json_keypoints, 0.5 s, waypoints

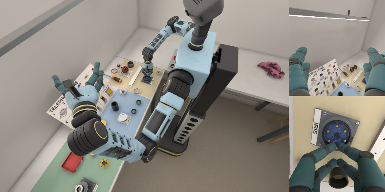R 358 -174 45, 0 0 -100, 96 27 0, 1, tips 19 -8 131, 19 9 131, -19 7 131, -19 -6 131. L 378 412 603, 69 -72 -7, -72 -69 6, 112, tips 19 66 131, 19 -66 131, -19 -66 131, -19 66 131. Base. Camera 70 616 937, 21 -52 -83, -93 -37 0
{"right": {"points": [358.1, -174.6, 164.6, 347.6, -176.9, 44.6, 367.6, -171.4, 44.6], "thumb": [18.8, -8.3, 131.3], "index": [18.6, 8.6, 131.0], "middle": [-18.6, 6.6, 130.8], "ring": [-18.6, -6.4, 130.8]}, "left": {"points": [295.9, 498.7, 611.9, 330.7, 366.4, 607.3, 425.8, 457.3, 599.7], "thumb": [18.6, 66.1, 131.0], "index": [18.6, -66.2, 131.0], "middle": [-18.6, -66.2, 131.0], "ring": [-18.6, 66.2, 131.0]}, "base": [0.0, 0.0, 0.000]}

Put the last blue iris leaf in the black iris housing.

{"right": {"points": [357.3, -173.9, 160.3, 347.7, -177.5, 40.4, 366.9, -171.9, 40.3], "thumb": [18.8, -4.9, 130.1], "index": [18.6, 1.9, 128.2], "middle": [-18.6, 3.2, 129.3], "ring": [-18.6, -3.0, 129.3]}, "left": {"points": [295.9, 498.6, 611.9, 330.7, 366.3, 607.2, 425.7, 457.1, 599.8]}, "base": [-0.1, 0.0, 0.000]}
